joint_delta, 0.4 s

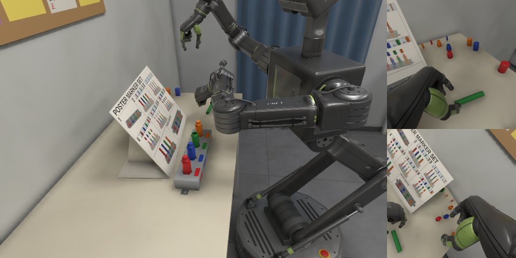R joints 128 87 -75 109 97 -104 19, 339 -425 306, 1 -1 -100, 100 9 0, 27, tips 15 18 125, 15 76 126, 7 44 74, -10 40 66, -21 39 60. L joints 85 -16 -90 92 49 -62 98, 306 -320 68, -23 -42 -88, -88 48 0, 18, tips 15 -23 124, 15 -70 125, 7 -43 74, -10 -40 66, -21 -39 60. Torso joints 276. Base. Camera 544 728 599, -13 -84 -53, -98 20 -8

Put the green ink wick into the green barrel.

Rt500500500i500500500m500500500r500500500l501500500 L487500495501479509516499t500500500i500500500m500500500r500500500l500500500 B500500500
